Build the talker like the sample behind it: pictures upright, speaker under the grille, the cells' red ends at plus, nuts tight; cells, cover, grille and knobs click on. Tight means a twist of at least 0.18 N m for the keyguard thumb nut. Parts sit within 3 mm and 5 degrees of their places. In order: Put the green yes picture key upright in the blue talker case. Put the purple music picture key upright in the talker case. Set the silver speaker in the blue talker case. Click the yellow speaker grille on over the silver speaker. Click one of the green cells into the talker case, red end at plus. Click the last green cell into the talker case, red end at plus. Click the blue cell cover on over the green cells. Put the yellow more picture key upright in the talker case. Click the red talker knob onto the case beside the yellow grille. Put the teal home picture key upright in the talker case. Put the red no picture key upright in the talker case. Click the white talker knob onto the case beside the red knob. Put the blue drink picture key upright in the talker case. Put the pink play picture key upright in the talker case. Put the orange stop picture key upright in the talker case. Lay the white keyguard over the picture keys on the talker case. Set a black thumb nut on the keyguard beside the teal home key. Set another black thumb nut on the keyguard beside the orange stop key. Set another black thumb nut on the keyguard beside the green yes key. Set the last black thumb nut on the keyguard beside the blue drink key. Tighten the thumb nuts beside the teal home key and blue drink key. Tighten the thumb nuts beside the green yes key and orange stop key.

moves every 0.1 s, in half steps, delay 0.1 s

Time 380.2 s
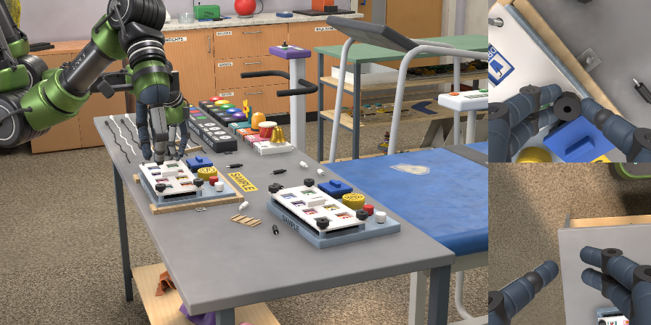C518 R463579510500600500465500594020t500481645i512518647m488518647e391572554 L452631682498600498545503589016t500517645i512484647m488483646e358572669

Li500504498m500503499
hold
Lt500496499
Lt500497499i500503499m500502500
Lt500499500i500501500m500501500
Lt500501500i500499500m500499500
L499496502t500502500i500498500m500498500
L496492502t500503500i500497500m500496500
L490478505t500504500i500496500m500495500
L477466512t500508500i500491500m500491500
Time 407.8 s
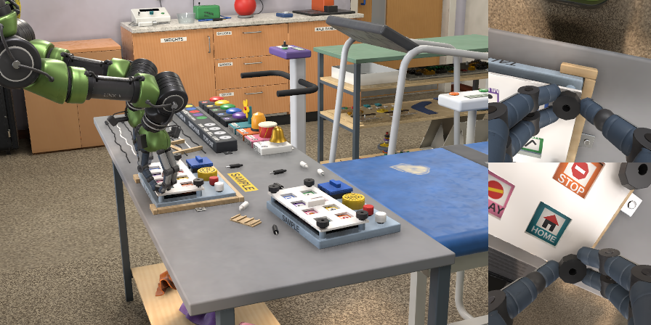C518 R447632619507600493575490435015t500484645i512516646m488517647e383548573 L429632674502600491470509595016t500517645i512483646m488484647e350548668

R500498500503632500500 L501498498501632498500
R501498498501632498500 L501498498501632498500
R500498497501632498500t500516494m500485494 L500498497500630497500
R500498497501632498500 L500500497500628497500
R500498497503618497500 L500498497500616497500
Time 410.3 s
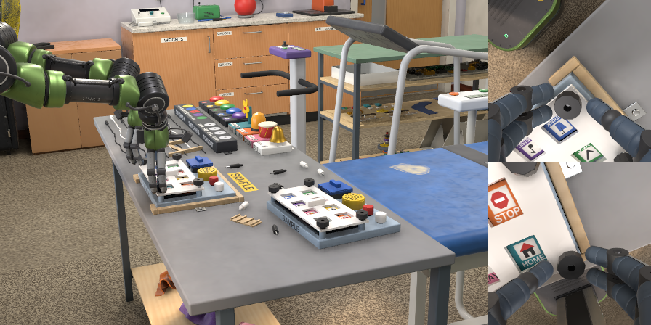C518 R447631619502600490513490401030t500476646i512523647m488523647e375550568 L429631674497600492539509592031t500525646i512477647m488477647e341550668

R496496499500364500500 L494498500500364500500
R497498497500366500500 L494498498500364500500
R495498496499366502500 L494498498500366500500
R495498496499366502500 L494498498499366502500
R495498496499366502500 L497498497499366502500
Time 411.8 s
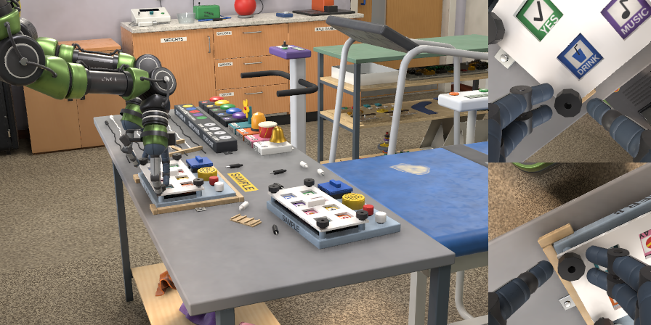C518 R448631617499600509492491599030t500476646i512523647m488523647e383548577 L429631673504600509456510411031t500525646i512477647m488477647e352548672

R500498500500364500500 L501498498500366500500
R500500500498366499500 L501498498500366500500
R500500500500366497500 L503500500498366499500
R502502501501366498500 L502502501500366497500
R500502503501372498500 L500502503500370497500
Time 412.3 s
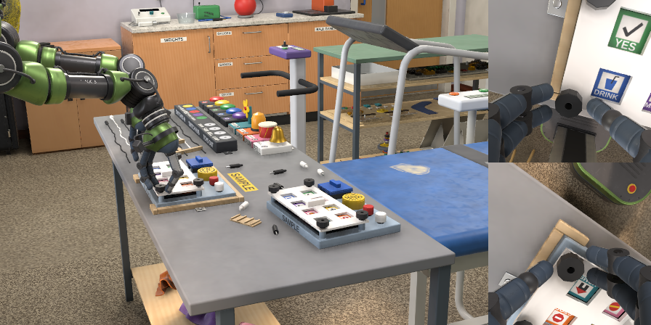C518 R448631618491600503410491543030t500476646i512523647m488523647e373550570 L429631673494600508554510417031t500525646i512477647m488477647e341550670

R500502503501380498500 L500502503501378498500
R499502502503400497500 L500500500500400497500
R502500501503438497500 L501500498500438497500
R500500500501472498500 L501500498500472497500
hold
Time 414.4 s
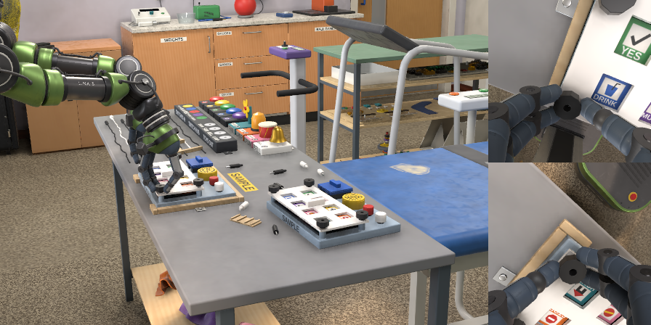C518 R448632617492600505414491551014t500484645i512515646m488516647e374550570 L429632673496600509548510413015t500516645i512485646m488485647e341550670

R495498496499630502500 L493498499500632500500i500512496
R494498498499630502500 L494498500499632502500
R494498498499630502500 L494498500500632503500
R496498499499632502500 L493498502500630503500t500487495i500509497m500510496
R496498499499632502500 L495498503502630501500t500486495m500511496
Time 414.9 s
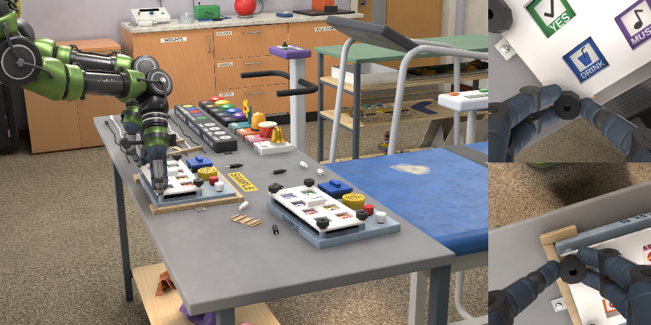C518 R448632617500600509497491600014t500484644i512515646m488516647e383548578 L429632673505600508451509413014t500516645i512485646m488485647e353548672

R496498499499632502500 L495498503502630501500t500488495i500508497m500510496
R497498500500630500500 L496498502502632501500t500486495i500509497m500511496
R497498500500630500500 L497498503500632503500t500484494i500511496m500512495
R497498500502632501500 L497498503502630501500t500483493i500512495m500514494
R497498500502632501500 L497498503502630501500t500487495i500510497m500511496
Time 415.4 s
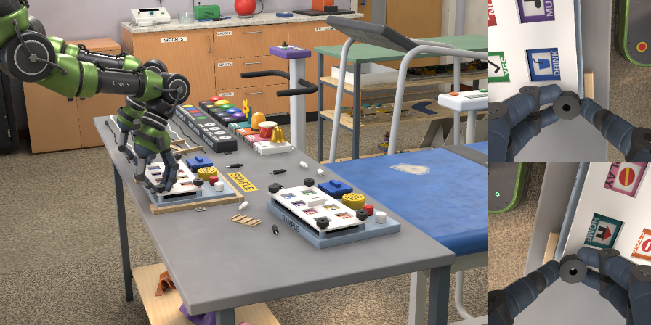C518 R447632618507600505576491564014t500484644i512515646m488516647e389546579 L428632674510600502402510484015t500516645i512484646m488485647e359546670

R499498502502632501500 L497498503502630501500t500489496i500509497m500510496
R499498502500632500500 L500498503502632501500t500488495m500511496
R500498500501632498500 L500498503502632501500
R500498500501634498500 L499498502503632500500t500489496m500510496
R500498500503634500500 L500498500501630498500
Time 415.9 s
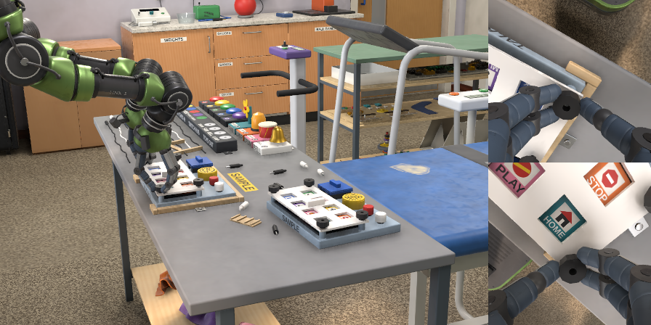C518 R447632618508600495592491462014t500484644i512515646m488516647e386548575 L429632674505600492442509581015t500516645i512484647m488484647e354548668

R501498498503634500500 L500498500501630498500t500487495i500510496m500512495
R501498498501632498500 L500498500500630500500t500485494i500512496m500514495
R501498498501632498500 L501498498500632500500t500484493i500513495m500515494
R500498497500632497500 L500498497501632498500
R500498497501632496500 L500498497501630498500
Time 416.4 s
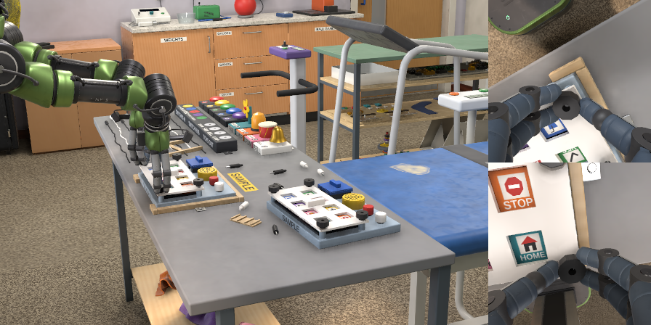C518 R448632619500600490517490402014t500484645i512515646m488515647e376550569 L429632674496600492537509593014t500516645i512484646m488484647e342550668

R500498497501626496500 L498498496500624497500
R500498497503610497500 L498498496500608497500
R500498497503584497500 L498498499500584497500
R498496499501550496500 L498498499498548499500
R498496499 L497498500498520499500
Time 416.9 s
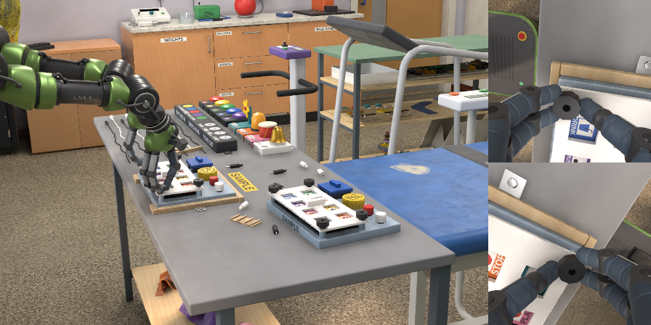C518 R448632618493600494435491425014t500483645i512515646m488515647e369550566 L430632674492600498595508530014t500516645i512484646m488485647e334550669

hold
hold
hold
Rt500510497i500493498m500491497 Lt500490496i500508497m500509497
R498496499500494500500t500502500i500499500m500498500 L497496497499494502500t500498500i500501500m500502500
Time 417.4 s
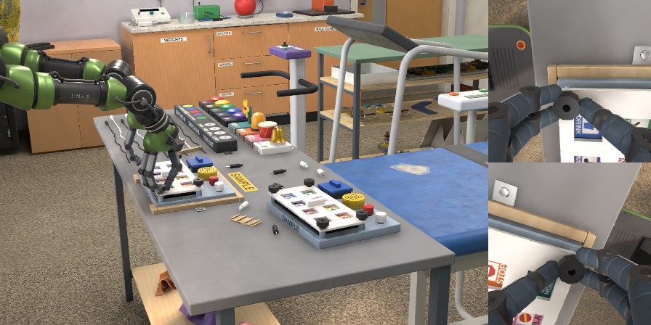C518 R448632618493600494427491432014t500483645i512514646m488515647e369550565 L430632674492600499597508521014t500516645i512484646m488485647e334550669

R498494499500480500500t500499500i500501500m500501500 L496496499499480502500t500501500i500499500m500499500
R498494499498460499500t500498500i500503500m500503500 L497494500497460500500t500502500i500497500m500497500
R497494500500430497500t500497499i500504499m500504499 L497494500497430500500t500503499i500496499m500496499
R497494500501402498500t500496500i500506500m500507500 L497494500498402499500t500505500i500494500m500494500
R496496502501382498500t500495500i500506501m500506500 L496496502500380500500t500506500i500494500m500495500
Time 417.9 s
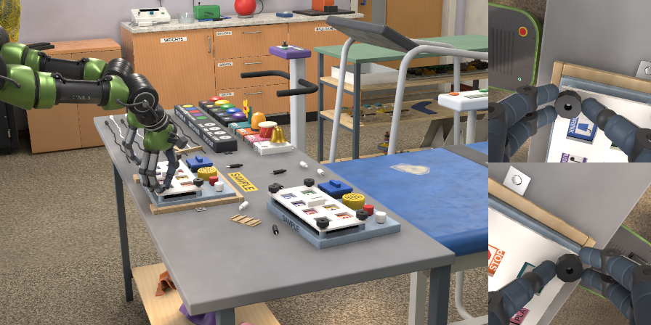C518 R448631618495600492450491414022t500479645i512518646m488519647e369550566 L429631674492600496587509548022t500520645i512481646m488481647e335550669

R496498502500372500500t500495500i500504501 L496498502501370498500i500496500
R497498500501366498500t500497500i500503500 L499498502501366498500t500502500
R497498500502364501500t500501500 L497500500500366500500
R496498499502364501500t500501500i500501500 L497498500500366500500
R496498499500366500500t500501500 L494498500500366500500
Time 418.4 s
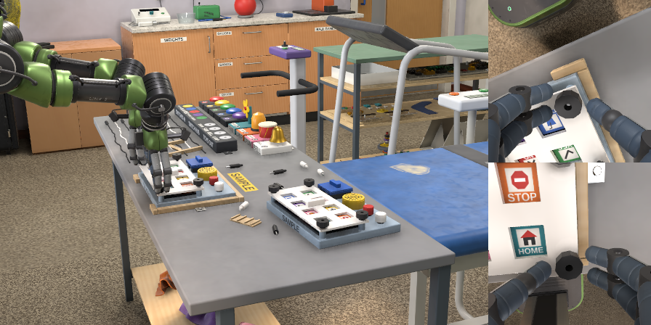C518 R447631618504600491535491407032t500474645i512523646m488524647e377550569 L429631674499600491518509598031t500525646i512476646m488477647e343550668

R495498496500366500500 L493498499502366501500
R495498496499366502500 L494498498500366503500
R495498496499366502500 L494498498499366502500
R497498497499366502500 L497498497500366500500
R498498499499366502500 L497498497500366500500
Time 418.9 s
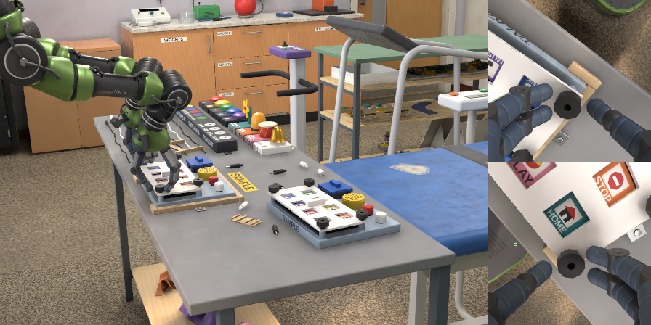C518 R447631618509600499598491482031t500475645i512524647m488524647e387547575 L428631674507600494425509566031t500525646i512476646m488477647e355547668

R498498496499366502500 L497498497500366500500
R500498497500366500500 L497498497499366502500
R498498496500366500500 L498498496499366502500
R500498497500366500500 L498498496498366499500
R500498497498366499500 L498498496498366499500
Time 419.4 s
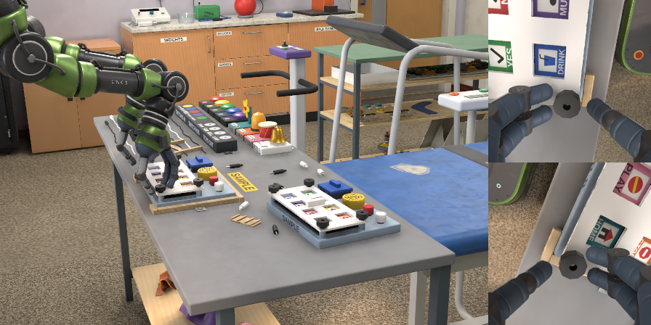C518 R447631617505600508558490581031t500475645i512524647m488524647e388547579 L428631673508600504409509460031t500525646i512476646m488477647e358546671

R501498498498366499500 L500498497498364499500
R501498498498366499500 L501498496500366500500
R501498498498366499500 L503498497500366500500
R501500498498366499500 L501500498498366499500
R502498501500366500500 L500498500498366499500
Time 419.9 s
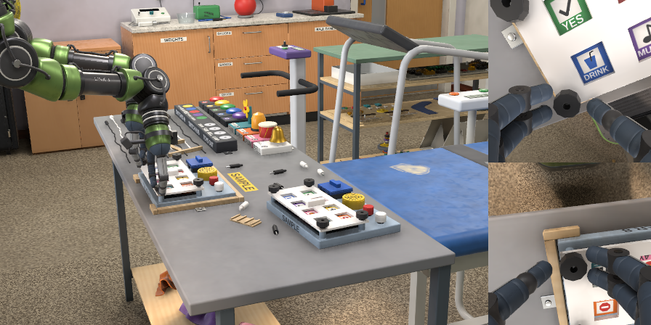C518 R448631617496600508460491591031t500475645i512524647m488524647e381548576 L429631673501600510487510401031t500525646i512476646m488477647e350548672

R502498501501366498500 L500498500498366499500
R500500500501366498500 L500500500500366497500
R499502502500366497500 L502502501501366498500
R499504502500372497500 L502504501501372498500
R500502503501380498500 L502502501500380497500
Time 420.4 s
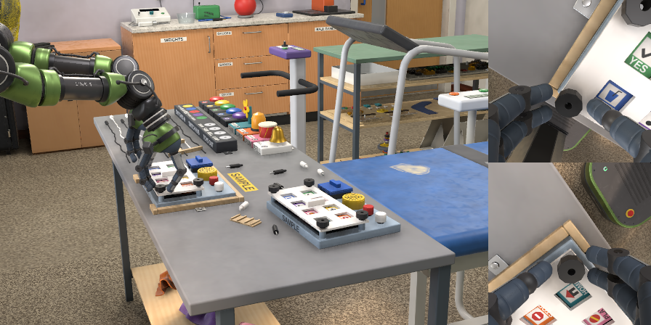C518 R448631618490600502403490523031t500475645i512524647m488524647e372550568 L429631673493600507571510431031t500525646i512476646m488477647e338550670

R502500501503404497500 L502500501500402497500
R502500501503440497500 L501500498500440497500
hold
hold
hold
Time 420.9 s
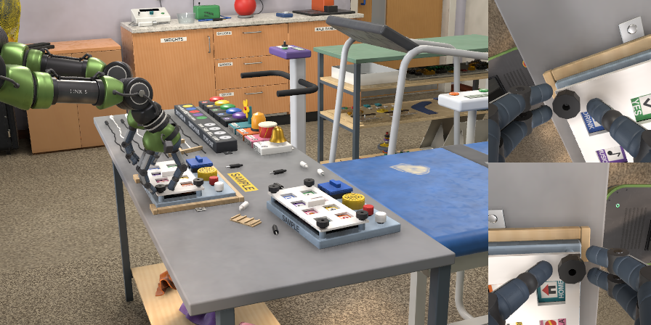C518 R448632618492600497409492460031t500475645i512524647m488524647e368550565 L430632674491600501599509487031t500525645i512476646m488477647e334550669

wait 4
R497500497
Rt500500501
hold
hold
hold
R497500500499502502500t500505500i500497500m500496500 L497498500500502500500t500496500i500502501m500504500
R496502502499504502500t500506500i500495500m500494500 L497498503500504500500t500495500i500504501m500506500
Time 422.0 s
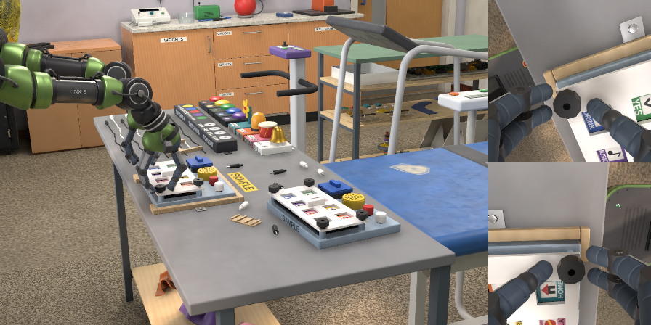C518 R448632618493600497409492460031t500475646i512523647m488524647e368550565 L430632674491600501599509487031t500525645i512476646m488477647e334550669

R499502502499506502500t500506500i500495500 L499500502500506500500t500495500i500504500
R497500500500510500500t500506500i500495500m500494500 L499500502500508500500t500495500i500506500m500506500
R498500499500520500500t500506500i500495500m500494500 L498498499500518500500t500495500i500506500m500506500
R497500497500532500500t500501500i500495500m500499500 L497498497500532500500t500499500i500505500m500501500
R497502497499556502500i500495500m500500499 L497498497500556500500t500501500i500503500
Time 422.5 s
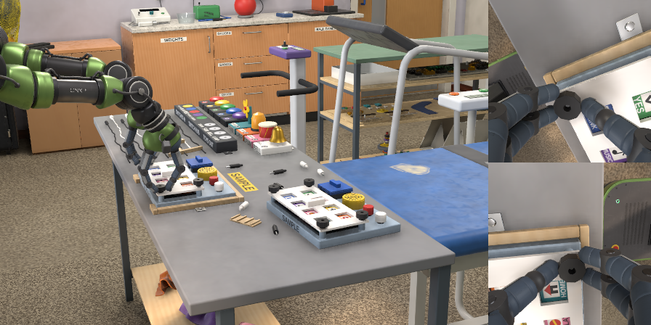C518 R448632618492600498405492469018t500482647i512517647m488518648e369550566 L430632674491600502597509479019t500519646i512482647m488483647e334550669

R498502496499580502500t500509496i500496498m500492497 L497500497500580500500t500493497i500505498m500506498
R498502496500604500500t500516494i500493497m500487496 L497500497500604500500t500485494i500509496m500511496
R497502495500620500500t500520491i500489495m500484494 L497500497500620500500
R497500495498628499500t500519492m500485495 L497498497500628500500
R497500495497630500500 L495498496498630499500t500486495i500508497m500510496
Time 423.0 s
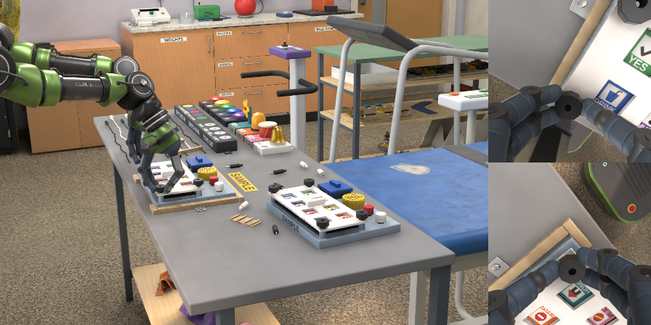C518 R448632618492600504407491537014t500484645i512514646m488517647e372550568 L429632674494600508561510421015t500517645i512485646m488486646e339550670

R495498496497630500500 L494498498499630502500t500485494i500510496m500511495
R495498496500632500500 L494498498499632502500t500483493i500511496m500513495
R494498498500632500500 L494498500499632502500
R494498498499632502500 L494496500499632502500
R494498498499630502500 L494496500499630502500t500484494
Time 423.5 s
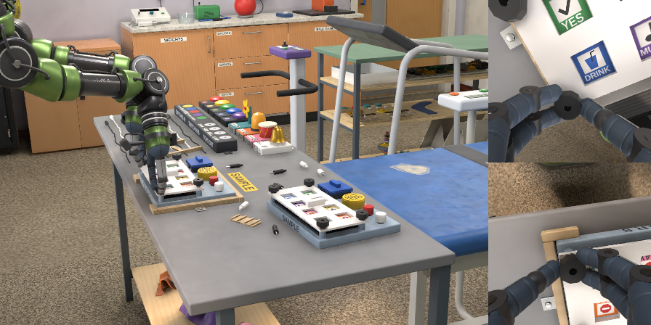C518 R448632617499600510481490598014t500484645i512515646m488517647e380549576 L429632673503600509466509406014t500517645i512485646m488486646e350548672

R496498499499630502500 L494496500502630501500
R496498499499630502500 L496496502502630501500t500487495i500510497m500511496
R496498499499630502500 L496496502502630501500t500489496i500508497m500509497
R497498500499632502500 L496498502500630503500i500509497
R497498500500632500500 L497498503500630503500t500487495i500511496m500511496
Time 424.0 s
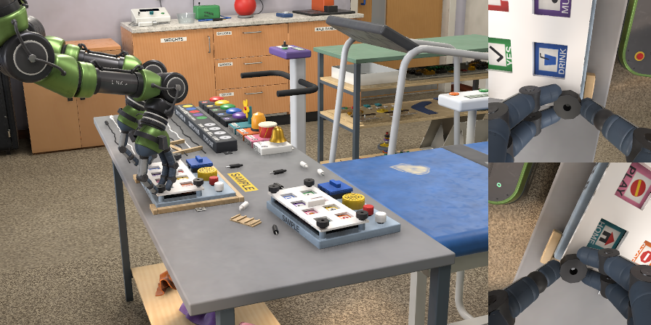C518 R447632618506600507565491576014t500485645i512515646m488517647e388546580 L428632674509600503406510469015t500517645i512484646m488485647e358547671

R497498500500632500500t500516493i500487495m500484494 L497498503502632501500t500489496i500509497m500510496
R497498500500632500500 L497496503500632500500
R499498502502632501500 L497496503500632500500
R500498500503632500500 L499496504502630501500t500488495i500510496m500511495
R500498500501632498500 L500496503503630500500t500486495i500512496m500513495
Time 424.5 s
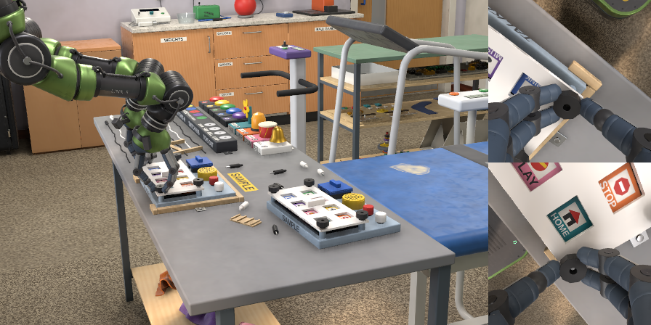C518 R447632619508600497597491476014t500485645i512515646m488517647e388547576 L429632674507600493429509570015t500516645i512484647m488485647e356547668

R500498500501632498500 L502496501503632500500t500485494i500513495m500514494
R501498498501632498500 L500496500501632498500
R501498498501632498500 L500496500500632500500
R500498497501632498500 L500496500500630500500
R500498497501634498500 L501496498501632498500
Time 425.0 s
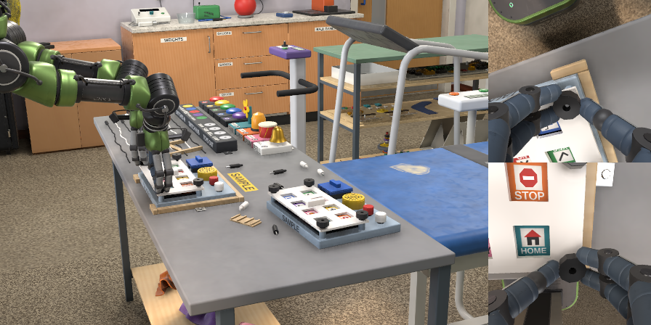C518 R447632619503600491542491410014t500484645i512515646m488516647e379549570 L429632675498600491511509599014t500516645i512484646m488485646e345549668

R501498496500634497500 L500496497500632497500
R500498497500630497500 L500496497500628497500
R500498497500614497500 L498496499500614497500
R500498497501594496500 L498496499500592497500
R500498497501560496500 L498496499498558496500
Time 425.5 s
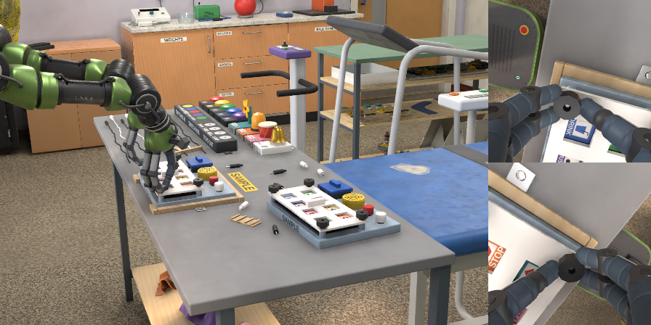C518 R448632619493600493442490419014t500484645i512514646m488516647e370550566 L430632674491600498591509539014t500516645i512485646m488485646e336550669

L500496500497528497500
hold
hold
hold
R497498497498498499500t500513495i500492496m500490496 L497496500498498499500t500489495i500509496m500511496
R497496497498492499500t500504499i500497499m500496499 L497496500498492499500t500496499i500503499m500504499
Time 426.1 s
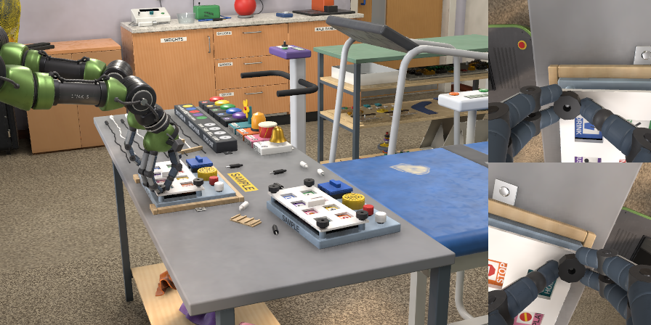C518 R448632619493600495427492432014t500484645i512514646m488516647e369550565 L430632674491600499597509521014t500516645i512485646m488485646e334550669

R496496499498480499500t500499500i500501500m500501500 L497494500500478500500t500501500i500499500m500499500
R497494500498460499500t500498500i500502500m500502500 L497492500500460500500t500502500i500498500m500498500
R497494500498430499500t500498500i500504500m500504500 L496492502498430499500t500502500i500497500m500497500
R497494500500402497500t500497500i500504500m500505500 L496494502498404499500t500503500i500495500m500496500
R496496502501384498500t500495499i500507500m500506500 L497496503498384499500t500505500i500494500m500494500
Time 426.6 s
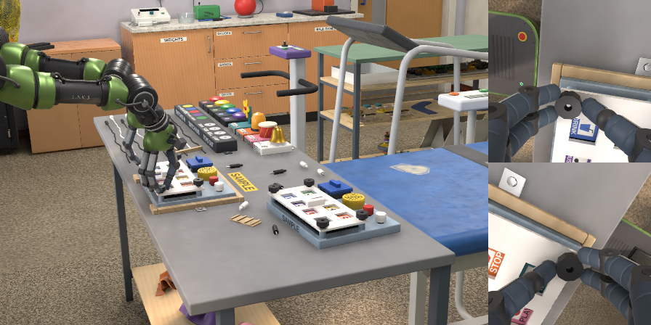C518 R448632618494600493444491418020t500479646i512516646m488518647e369550566 L429631674492600497591509542020t500520645i512483646m488482647e335550669

R496498502501376498500t500495499 L499498502500376500500t500506500
R499496502501374498500t500498500 L499498502501374498500t500503500
R497498500500372500500 L497498500501374498500
R497498500502372501500 L496498499501374498500t500499500
R496498499502372501500 L496498499500374500500
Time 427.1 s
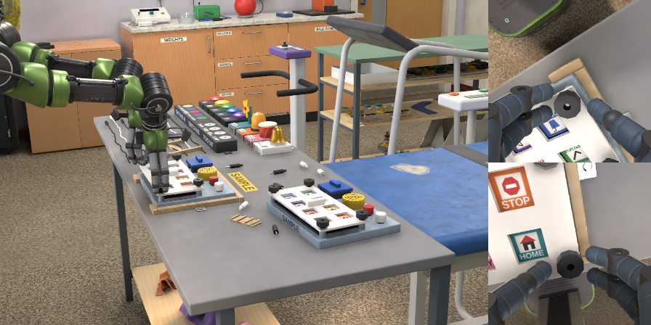C518 R447631618503600491532491406031t500475645i512523646m488523647e377550569 L429631675498600492522509597031t500525645i512477646m488477647e343550668

R495498496500374500500 L494498498499374502500
R495498496500374500500 L496498499499374502500
R495498496499374502500 L496498499500374500500
R497498497499374502500 L496498499500374500500
R497498497499374502500 L495498496499374502500
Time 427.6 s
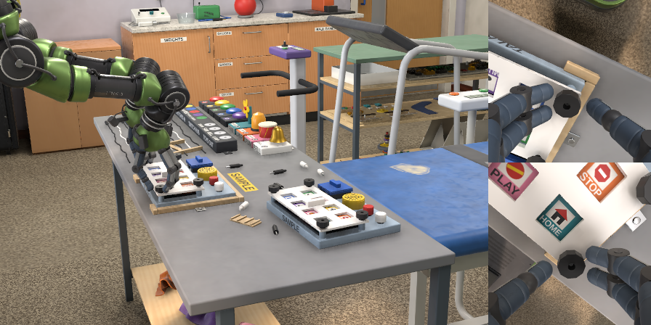C518 R447631618509600498596491473031t500475646i512523646m488524647e386548575 L428631674507600494432509573031t500525645i512477646m488477647e354548668

R498498496500374500500 L497498497499374502500
R500498497500374500500 L497498497499374502500
R500498497500374500500 L497498497500374500500
R500498497498372499500 L498498496500374500500
R500498497498372499500 L498500496500374500500
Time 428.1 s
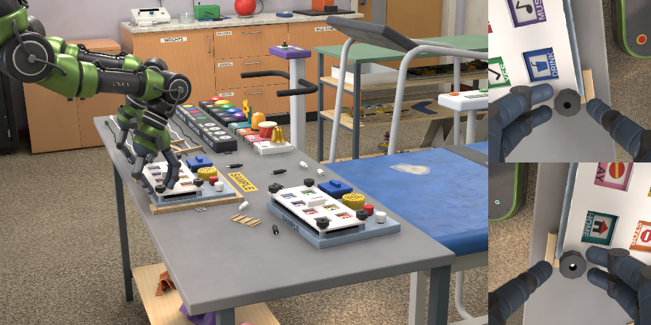C518 R447631617507600506576490564031t500475646i512523646m488524647e389546579 L428631674509600502401509486031t500524645i512477646m488477647e358546671

R500498497498372499500 L500498497500374500500
R501498498498374499500 L500498497498374499500
R501498498498374499500 L500498497498374499500
R501498498498374499500 L501498498498374499500
R500500500498374499500 L501500498498374499500
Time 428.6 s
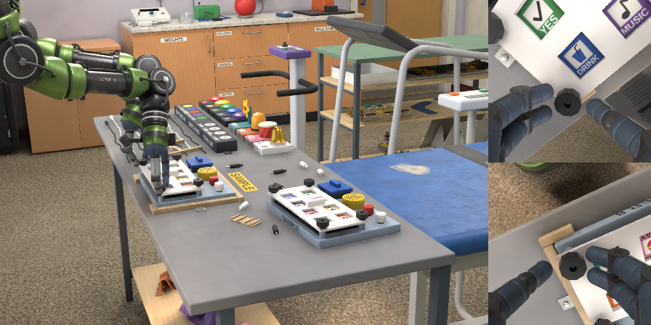C518 R448631617499600509490491599031t500475646i512523646m488524647e382548577 L429631673504600509456510411031t500524645i512477646m488477647e352548672

R500502500500374500500 L501502498498374499500
R502504501500374500500 L501504498498374499500
R500504500498378499500 L500502500498378499500
R500500500500412497500 L500500500498412499500
L500500497501454498500
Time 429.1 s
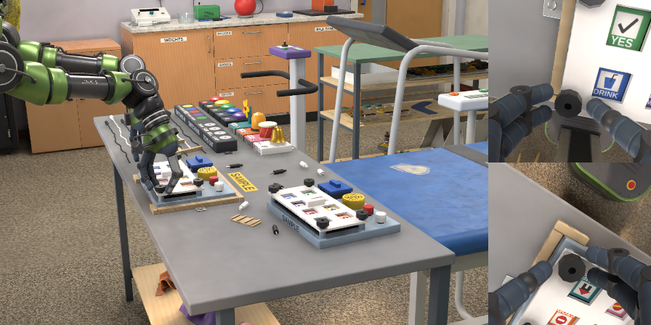C518 R448632618491600504413491548031t500475646i512523646m488524647e374550571 L429632673495600508548509413031t500524645i512477646m488477647e341550671

R500498500501486498500 L498500499501486498500
R500500500
hold
Rt500504500i500498501m500496500 L500498500t500497500i500503500m500504500
R497498500500502500500t500505500i500496501m500494500 L500498500500502500500t500495500i500505500m500505500
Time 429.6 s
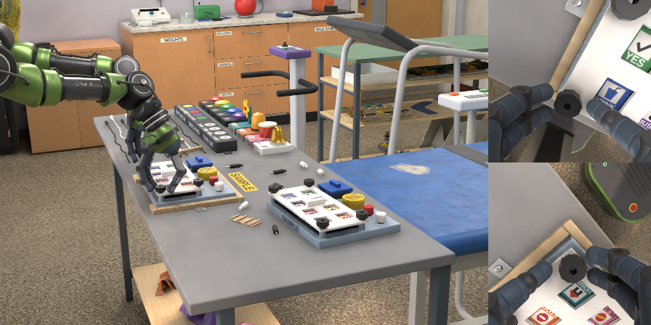C518 R448632618492600502405491529031t500475646i512523646m488524647e372550569 L429632673494600507565509425031t500524645i512477646m488477647e339550670

R497498500500504500500t500505500i500495500 L500498500500504500500t500495500m500505500
R497500500500506500500t500501500i500494500m500494500 L498500499500506500500t500495500i500505500m500506500
R497500500500508500500t500499500i500494500m500494500 L498500499500510500500t500495500i500505500m500505500
R498500499500518500500i500495500m500499500 L498500499500518500500t500499500i500505500m500501500
R498498499500530500500i500494500m500500499 L497500500500530500500t500494498i500504499m500506498
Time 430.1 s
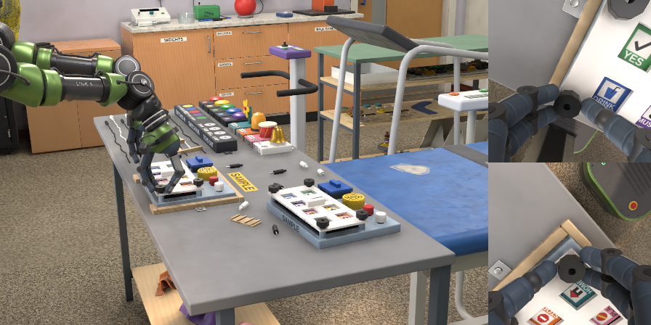C518 R448632618492600503406491532021t500479646i512517647m488517647e372550569 L429632673495600507562509422019t500519646i512482647m488482647e339550670

R500500497500554500500t500510497i500493497m500492497 L497500500500554500500t500479490i500515494m500517493
R500500497500578500500t500523490i500483492m500480492 L496500499500576500500t500466480i500526487m500528487
R500500497500602500500t500534481i500474486m500471486 L496498499502600501500t500462475i500529484m500531484
R498498499500620500500t500535478i500471484m500466483 L496498499502618501500
R498496499500630500500m500466482 L494496500500628500500t500464477i500528485
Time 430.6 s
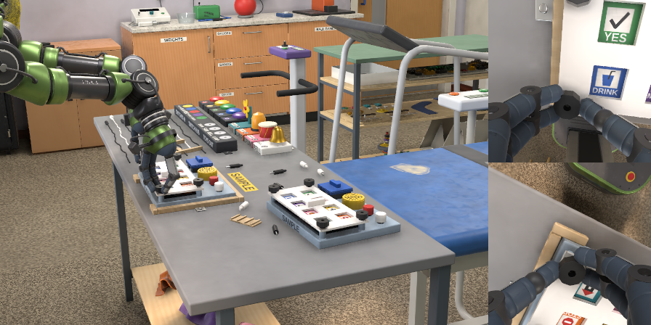C518 R448632617493600507429491570013t500484644i512513646m488517647e376549572 L429632673498600509523509403014t500516644i512485646m488485646e344549671

R498496499498634499500t500532480i500476487m500465481 L494496500499630502500t500465478
R497496500497634500500 L495496503499630502500
R497496500499634502500i500478488 L495498503500632503500
R496496499499634502500 L493496505500632503500
R497496497499634502500 L495496503502632501500
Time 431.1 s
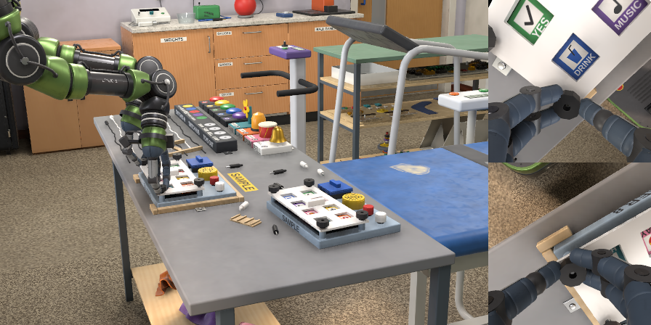C518 R447632618503600509520490597010t500485643i512509645m488517647e385547579 L429632673507600507432510427013t500516644i512485646m488485646e355547672

R497496497499634502500 L496498505502630501500
R497496497500634503500 L496498505502630501500
R497496497500634503500 L498496506503630503500
R495496496500634503500m500464480 L498496506503632503500
R497496497500636503500 L498498506503632500500
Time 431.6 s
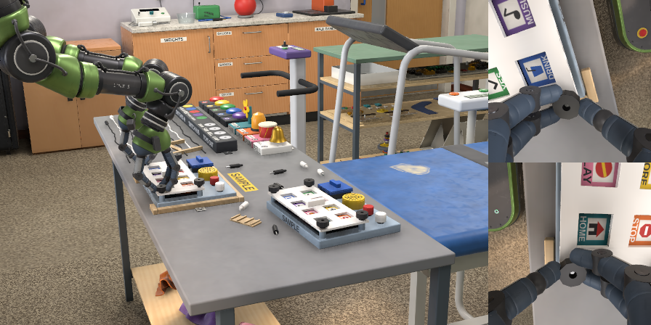C518 R447632619510599503593490534010t500485643i512509645m488517647e389546579 L429632674509600498402510517013t500515644i512485646m488485646e359546670

R497496497500636503500 L498498506503632500500
R497496497502636501500 L500498506503632500500
R497496497502632501500 L500496506503630500500
R494496498502620501500 L499496504503618500500
R494496498503600503500 L499496502503600500500t500466479i500531484m500530484
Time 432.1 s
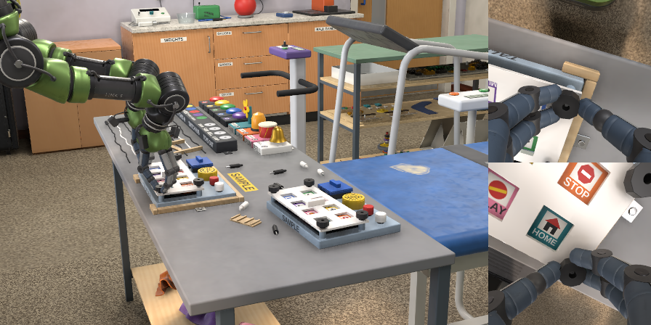C518 R448632619508599494579490439010t500485643i512509644m488517647e384548573 L429632674503600491461510591014t500515644i512484646m488485646e351548668

R491496498502566501500t500532481i500480489m500463479 L494498500503566500500i500534482m500528485
hold
Lt500468481i500536481m500523487
hold
Ri500482490 L490496502
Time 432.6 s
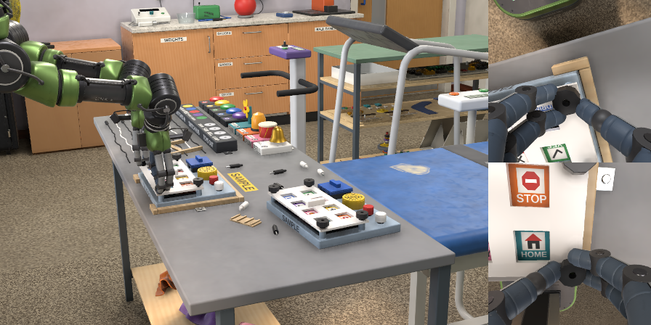C518 R448632619504600492543491410010t500485643i512507644m488517647e379549571 L430632675499600491505509599011t500513643i512481647m488490645e346549668

R490496496503504500500 L492496501501506498500
R494496498502518501500 L494496500501520498500
R496496499500534500500 L497496500500536500500i500537480
R497496500500546500500 L498496499500546500500
R496496499501546498500 L497496497500548500500
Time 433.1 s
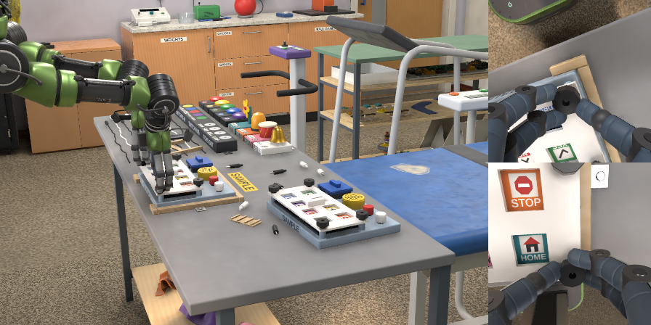C518 R449632619503600491533491406010t500485643i512507644m488517647e378549570 L430632675498600491517509598010t500513643i512481647m488492645e345549668

R496496499501534498500i500483491m500462478 L496496499501536498500i500538479m500519489
hold
hold
Li500538478m500517490
R494496498500504500500i500485492m500461477
